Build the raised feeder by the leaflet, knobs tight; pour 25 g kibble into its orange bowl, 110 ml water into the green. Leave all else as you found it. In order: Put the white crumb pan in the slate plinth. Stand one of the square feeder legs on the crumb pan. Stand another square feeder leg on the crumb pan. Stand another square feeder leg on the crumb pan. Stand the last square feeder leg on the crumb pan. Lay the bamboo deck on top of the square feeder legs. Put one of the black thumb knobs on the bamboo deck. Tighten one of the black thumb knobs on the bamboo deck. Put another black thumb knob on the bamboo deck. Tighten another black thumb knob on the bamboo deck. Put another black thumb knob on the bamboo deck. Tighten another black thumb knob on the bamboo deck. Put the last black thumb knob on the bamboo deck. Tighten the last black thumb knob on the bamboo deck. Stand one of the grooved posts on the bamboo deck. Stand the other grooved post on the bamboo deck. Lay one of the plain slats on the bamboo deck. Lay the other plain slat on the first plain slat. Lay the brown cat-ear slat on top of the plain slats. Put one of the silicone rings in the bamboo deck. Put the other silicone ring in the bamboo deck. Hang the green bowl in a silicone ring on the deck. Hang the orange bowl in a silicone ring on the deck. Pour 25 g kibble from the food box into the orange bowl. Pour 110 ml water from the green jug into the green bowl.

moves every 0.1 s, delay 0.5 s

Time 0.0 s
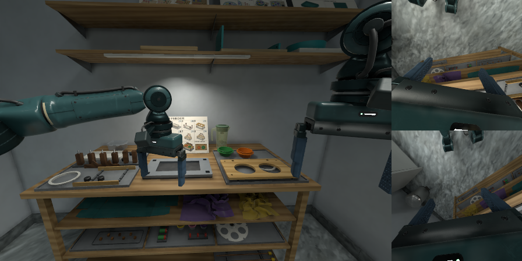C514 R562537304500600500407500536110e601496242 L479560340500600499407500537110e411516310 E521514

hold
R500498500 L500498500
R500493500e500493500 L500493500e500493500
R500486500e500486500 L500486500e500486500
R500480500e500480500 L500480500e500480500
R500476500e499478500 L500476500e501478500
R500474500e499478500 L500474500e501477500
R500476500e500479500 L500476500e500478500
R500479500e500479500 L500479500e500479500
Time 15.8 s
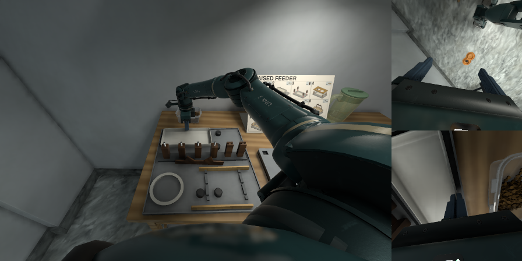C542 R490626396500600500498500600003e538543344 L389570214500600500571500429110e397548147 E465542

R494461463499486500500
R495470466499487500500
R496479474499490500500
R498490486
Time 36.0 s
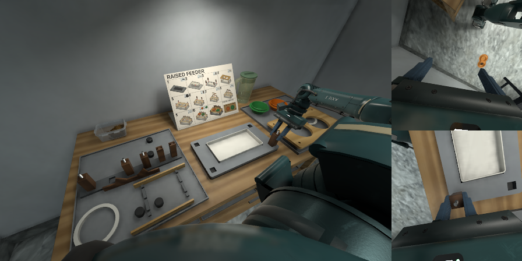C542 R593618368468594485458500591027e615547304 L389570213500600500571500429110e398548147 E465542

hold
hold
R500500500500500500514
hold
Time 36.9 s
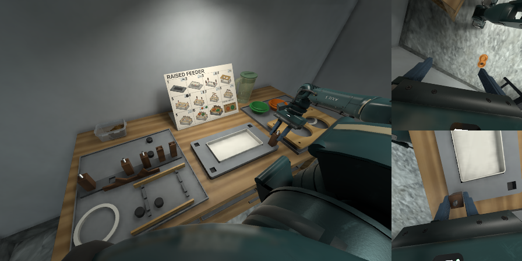C542 R593618368468594485458500591040e615547303 L389570213500600500571500429110e398548146 E465542

R483465496500505499500
R468472494499509498505
R456485491499512497500
R448495489499513497500e501503497
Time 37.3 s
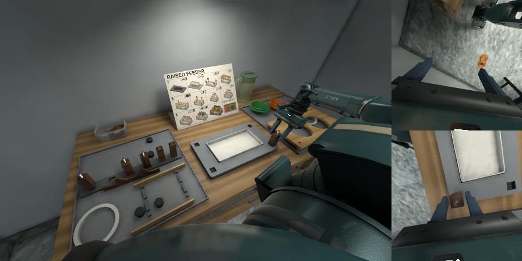C542 R593614368468594485458500591041e615547302 L389570213500600500571500429110e398548146 E465542

R445499488499515497500e499502502
R444499488498515497500e496500508
R445499487498515497500
R445499488499515497500
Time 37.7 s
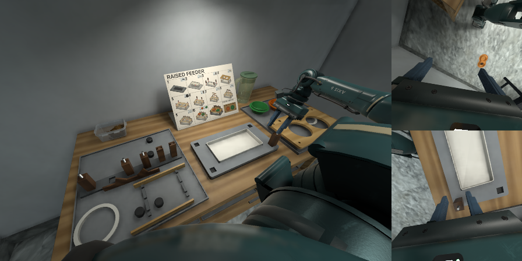C542 R581603365469594488468502595046e617547299 L389570213500600500571500429110e398548146 E465542

R446499488499515497500
R446499488499515497500
R445499487498515496500
R445499487498516496500
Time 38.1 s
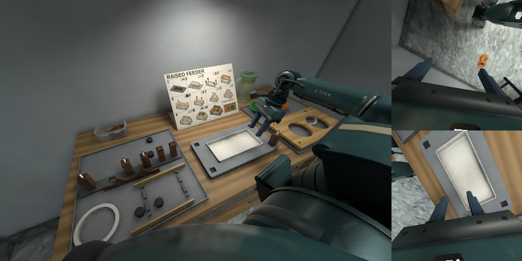C542 R558603360472596493490505599046e615548302 L389570213500600500571500429110e398548146 E465542

R446499488499516497500
R446499488499515497500
R446499488499515497500e458486535
R446499488499515497500
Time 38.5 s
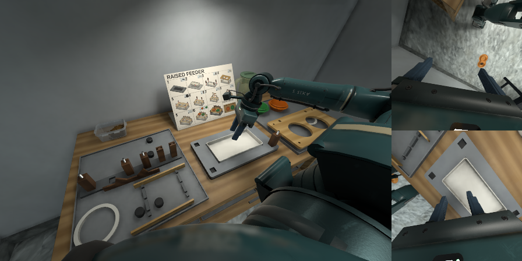C542 R535602355477597496512506599046e608543313 L389570213500600500571500429110e398548146 E465542

R447498488499515497500
R447499487499515497500
R446499488499515497500
R446499488499515496500e438489517
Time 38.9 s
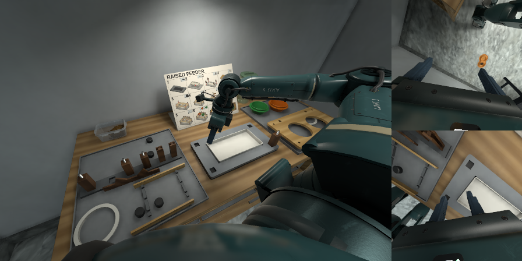C542 R511602349481598499534507594046e593538329 L389570213500600500571500429110e398548146 E465542

R445499487499516496500e437491512
R446499487499515497500e439494506
R447499487499515497500e438495500
R446498488499515497500
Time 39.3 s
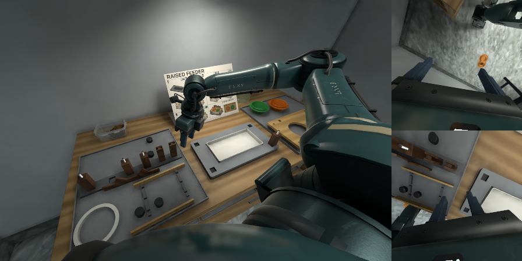C542 R488601344487599501554506584046e570533340 L389570213500600500571500429110e398548146 E465542

R445498487499515497500
R446499487499514497500
R447500487500514497500
R453502489500513498500
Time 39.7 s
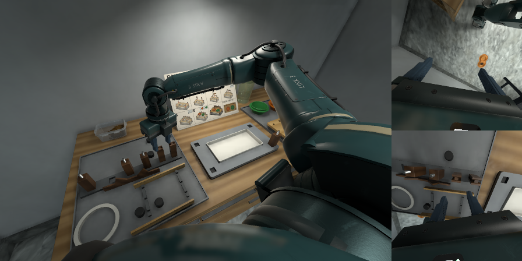C542 R465601339493600501571504570046e542530343 L389570213500600500571500429110e398548146 E465542

R471511493500508499500
R487516497500503500500
R497512501500501500500
hold
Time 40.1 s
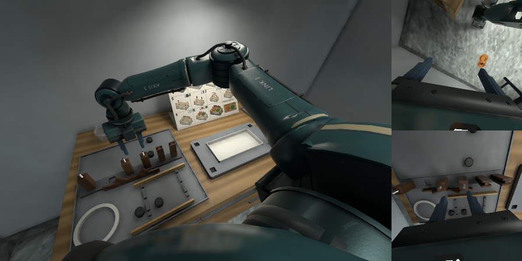C542 R442600333499600500585501552046e516531338 L389570213500600500571500429110e397548146 E465542

hold
R503510500
R504520500
R504526500
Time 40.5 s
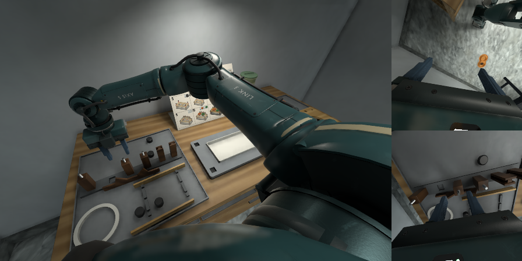C542 R433605331500600500589500546046e507535333 L389570213500600500571500429110e397548146 E465542

R502525501
R502522500
R501518500
R500510500
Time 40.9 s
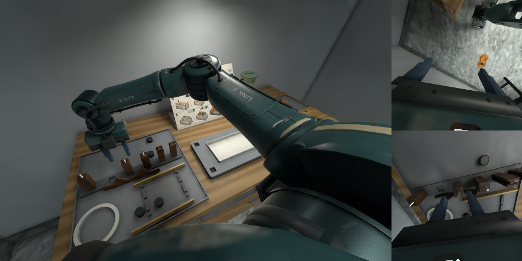C542 R434609331500600500589500546046e507537334 L389570213500600500571500429110e398548146 E465542

hold
hold
R500500500500500501460
R500500500500500500460
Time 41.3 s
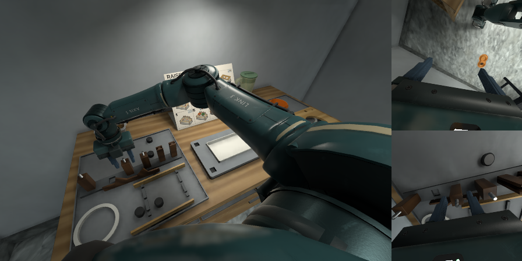C542 R435619331500600500589500545046e507542334 L389570213500600500571500429110e398548146 E465542

R500500500500500500460
R500500500500500500466
hold
hold
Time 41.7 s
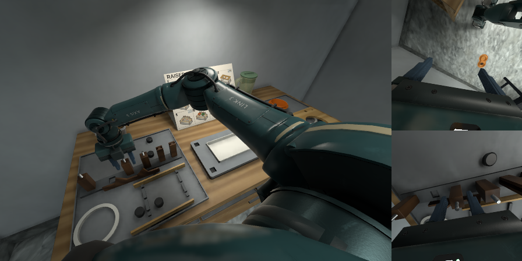C542 R435620331499600500589500546043e507543334 L389570213500600500571500429110e398548146 E465542

hold
hold
R500485500
R500468500
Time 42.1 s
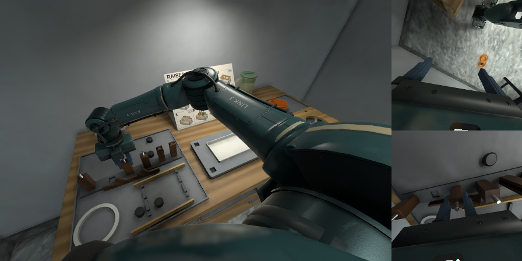C542 R435620331500600500589500546027e507543334 L389570213500600500571500429110e398548146 E465542

R499454500
R501448500
R506446503
R514451507e516473504
R527466514e528479509
R539482521e539487513
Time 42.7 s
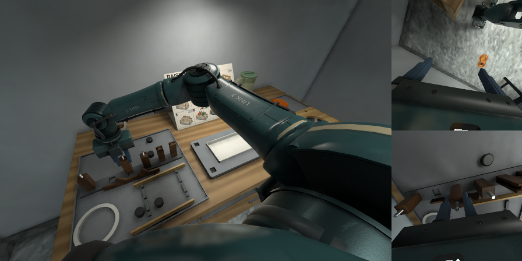C542 R435611331499600500589500546027e509537334 L389570213500600500571500429110e398548146 E465542

R547497524
R548504525500501499500
R548507525
R549507525500501500500
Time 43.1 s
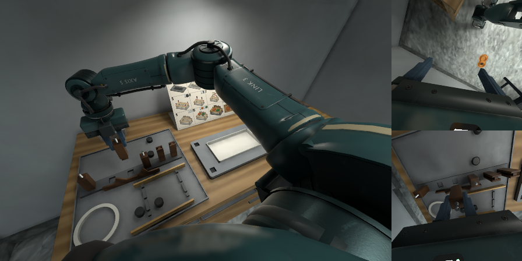C542 R439590333499600500589500546027e516526337 L389570213500600500571500429110e398548146 E465542

R549508525499501500500
R549508525
R549508525500501499500
R549507525e543504495
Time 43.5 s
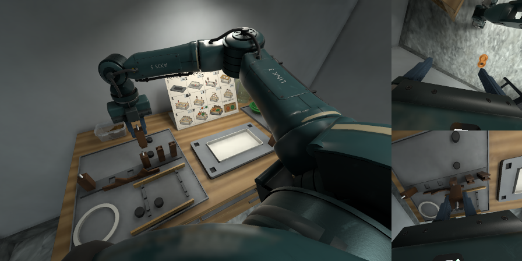C542 R459588343500600501589500545027e536525342 L389570213500600500571500429110e398548146 E465542

R548507525e540504493
R546510524e536506492
R537523519500501499500
R525535512
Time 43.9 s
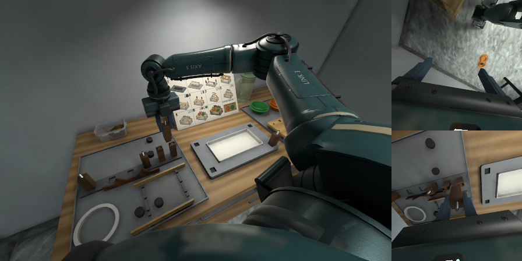C542 R479591354499600500590501544027e556528343 L389570213500600500571500429110e398548146 E465542

R513537506
R504529502
R500516500
hold
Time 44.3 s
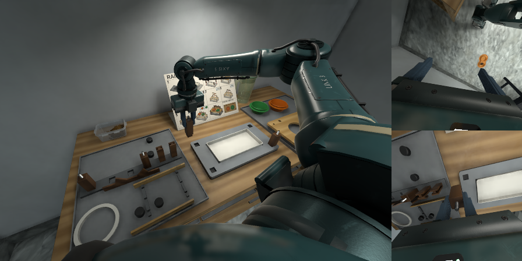C542 R500596365500600500590500543027e571532340 L389570213500600500571500429110e398548146 E465542

hold
hold
R499501501
R498503501
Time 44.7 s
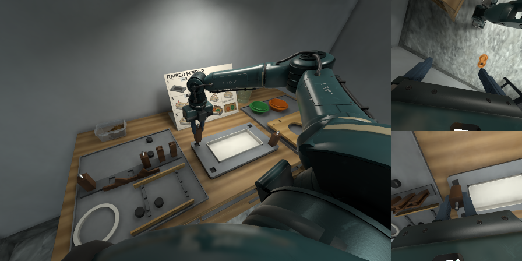C542 R504610367500600500590500543027e572536340 L389570213500600500571500429110e398548146 E465542

R498504502
R498504502
R499505502500500501500
R499505502
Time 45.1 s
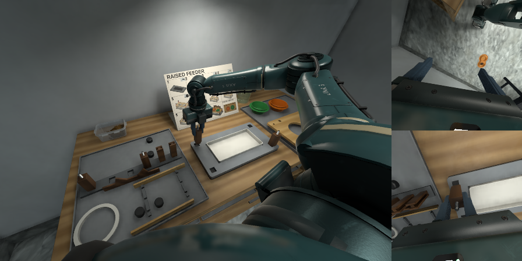C542 R504610367500600500590500543027e572536340 L389570213500600500571500429110e398548146 E465542

R499504502
R499504501
R499505500
R500506500
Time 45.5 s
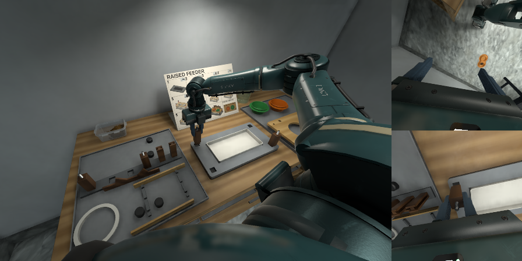C542 R503612368500600500590500543027e571537340 L389570213500600500571500429110e398548146 E465542

R500505500
R500505500
R500505500
R500506500
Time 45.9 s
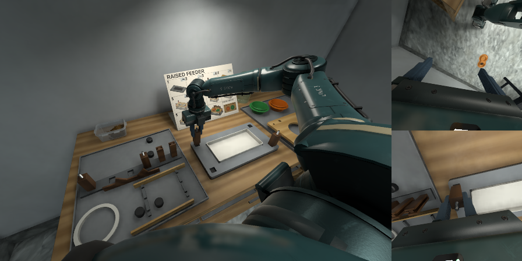C542 R503614368499600500590500543027e570538341 L389570213500600500571500429110e398548146 E465542

R500505500
R500505500
R500505500
R500506500
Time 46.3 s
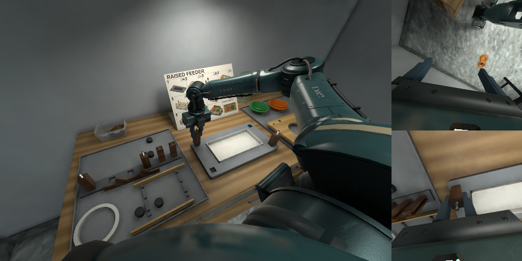C542 R503617368500600500590500543027e570539341 L389570213500600500571500429110e398548146 E465542

hold
R500500500
hold
hold
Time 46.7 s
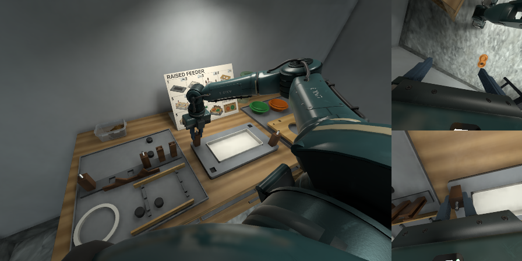C542 R503619368499600500590500543027e569540341 L389570213500600500571500429110e398548146 E465542

hold
hold
hold
R500500500500500500514
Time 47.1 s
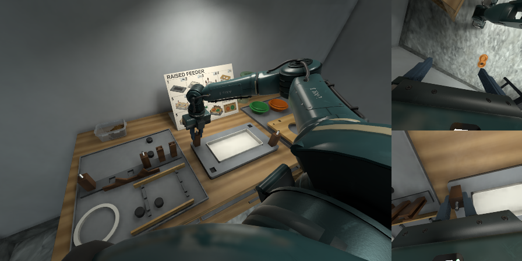C542 R503619368500600500590500543027e569540341 L389570213500600500571500429110e398548146 E465542

hold
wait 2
R500493500
R499479500
R497464499
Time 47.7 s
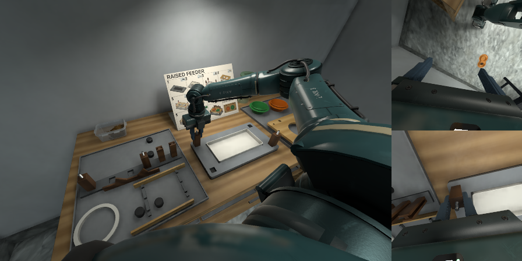C542 R503619368499600500590500543037e569540341 L389570213500600500571500429110e398548146 E465542

R493455496
R483459491499500500505
R469474483
R458489477e467489507
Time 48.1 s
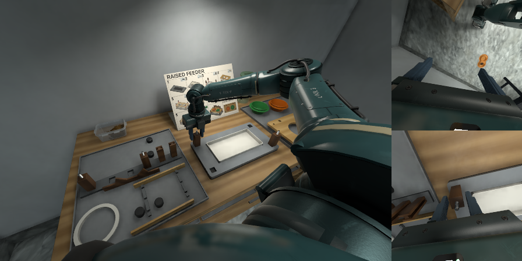C542 R503616368499600500590500543041e570538341 L389570213500600500571500429110e398548146 E465542

R453498475500499499500
R451502474
R452503473500499500500
R452503473
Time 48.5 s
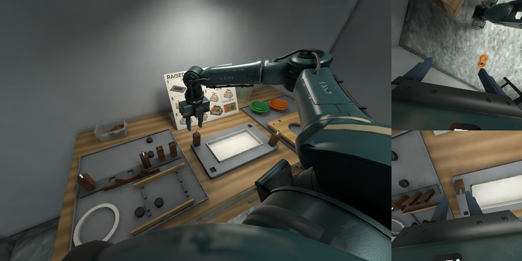C542 R498600366499600500590501543046e567533341 L389570213500600500571500429110e397548146 E465542

R452502474500499500500
R452503474
R453503475500499501500
R462507479500499501500
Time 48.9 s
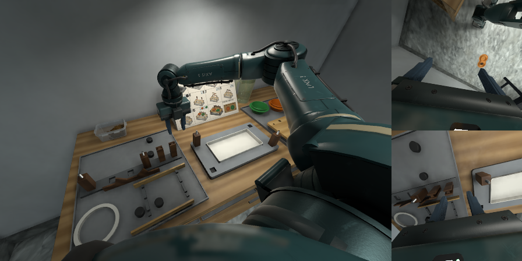C542 R478599355500600500590500544046e549531344 L389570213500600500571500429110e398548146 E465542

R478515487
R492516495
R498510499
hold
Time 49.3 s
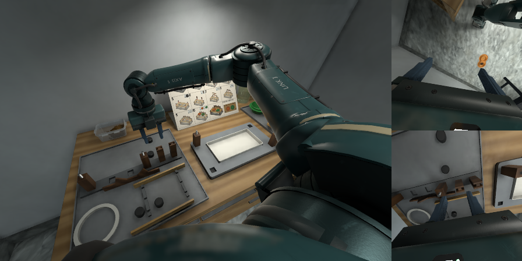C542 R458600343501600500589499545046e529532342 L389570213500600500571500429110e398548146 E465542

hold
hold
R503510501500499500500
R505521502e501507501
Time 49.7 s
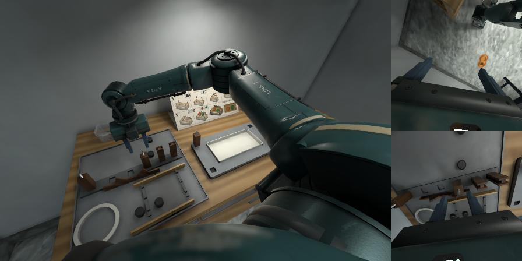C542 R449605338500600499589500545046e523535340 L389570213500600500571500429110e398548146 E465542

R505527501501499500500
R502525500
R501523500
R500519500
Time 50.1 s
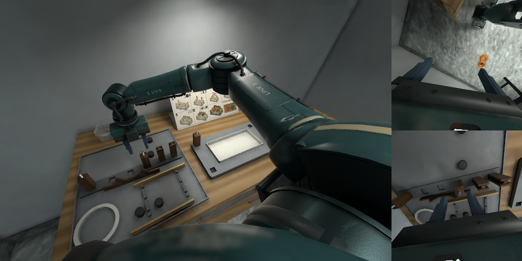C542 R449607339500600500589500546046e523536341 L389570213500600500571500429110e398548146 E465542

R500511500
hold
hold
R500499500500500500460
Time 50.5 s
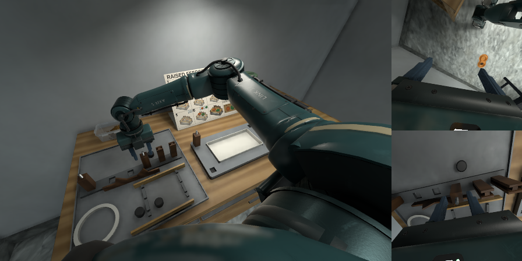C542 R451618339500600500589500546046e522540341 L389570213500600500571500429110e398548146 E465542

R500500501500500500460
R500500501500500500460
R500500500500500500464
hold
hold
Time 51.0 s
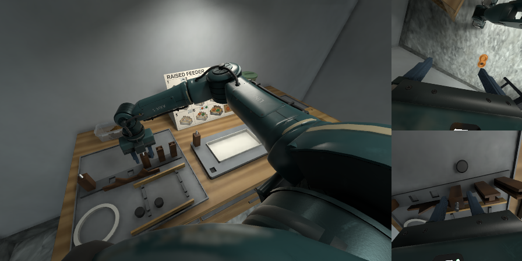C542 R451620339500600500589500546046e522542341 L389570213500600500571500429110e398548146 E465542

hold
hold
R500485500
R501471500
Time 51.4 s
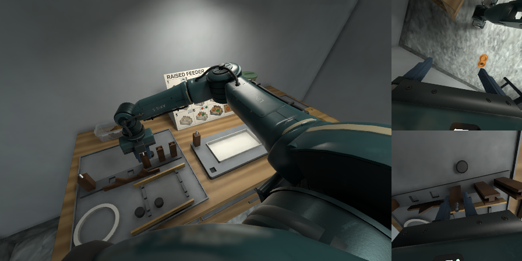C542 R451620339500600501589500546028e522542341 L389570213500600500571500429110e398548146 E465542

R508464497
R518467492
R532479488
R543493484499501500500
R549499482e542493504
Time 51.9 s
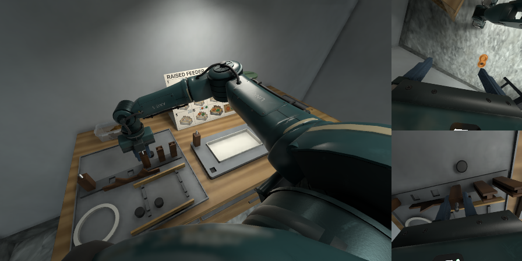C542 R451614339500600501589500546027e523539341 L389570213500600500571500429110e398548146 E465542

R550500483499501499500
R551500485499501499500
R551500488
R552500492499501499500
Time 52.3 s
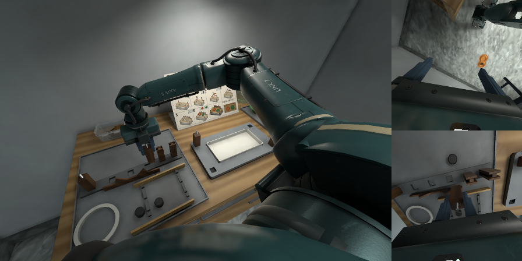C542 R463605334499600501589500546027e536533343 L389570213500600500571500429110e398548146 E465542

R552500495
R553500500500501499500
R553500505500501500500e558505478
R551501509e556508473
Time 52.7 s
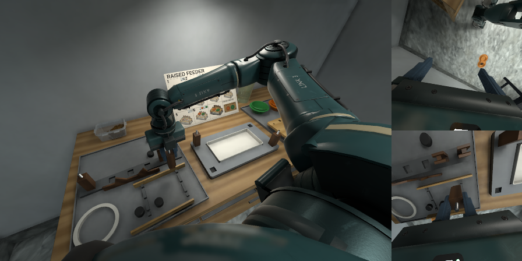C542 R485605328499600500589500545027e556531343 L389569213500600500571500429110e397548147 E465542

R546503510499501500500
R530511507
R513516504500501499500
R503513501
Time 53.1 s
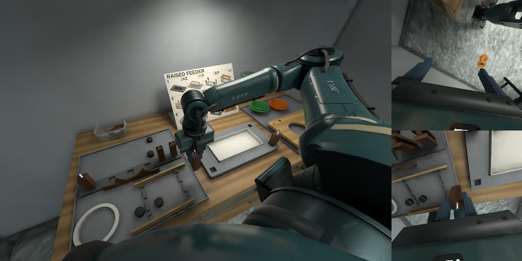C542 R507605328500600500590500544027e580534336 L389570213500600500571500430110e398548146 E465542

hold
hold
hold
hold
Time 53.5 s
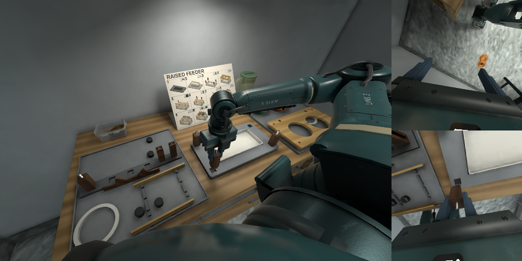C542 R521609331500600499590501543027e594538328 L389570213500600500571500429110e397548146 E465542

R499502502
R499504503
R499505503
R499504502
R499504503499500499500
R499505503
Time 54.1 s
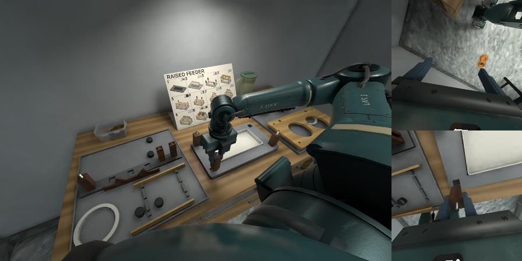C542 R521610331500600499591500542027e594538328 L389570213500600500571500429110e398548146 E465542

R499505502
R500505502
R500505501
R500505500
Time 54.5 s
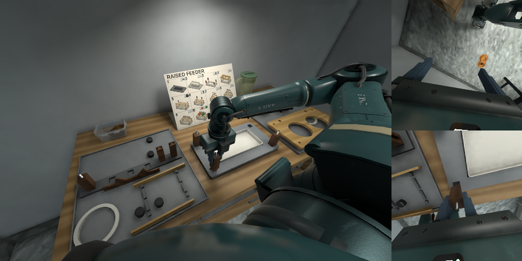C542 R520612332500600499591500542027e593539329 L389570213500600500571500429110e398548146 E465542

R500505500
R500506501
R500506501
R500506500
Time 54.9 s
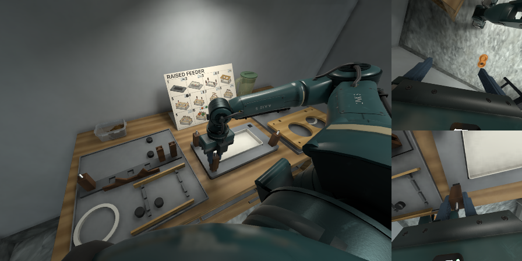C542 R520614333501600498591500542027e592539330 L389570213500600500571500429110e398548146 E465542

R500505499
R500505499
R500505500
R500505500
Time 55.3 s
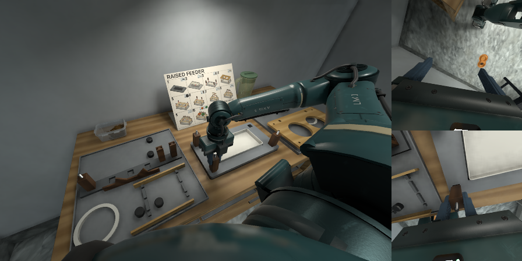C542 R520617333501600499591500542027e591540330 L389570213500600500571500429110e398548146 E465542

R500500500
hold
hold
hold
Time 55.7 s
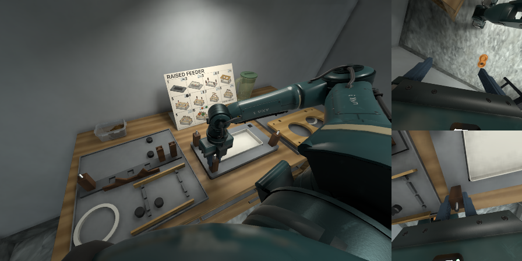C542 R520619333501600499591500542027e591540331 L389570213500600500571500429110e398548146 E465542

hold
hold
hold
E513500
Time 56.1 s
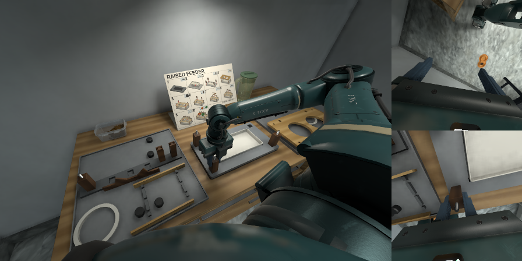C542 R520619333501600499591500542027e591540331 L389570213500600500571500429110e398548146 E465542

E539500
E573500
E605500
E626500
E633500
E624500
E600500
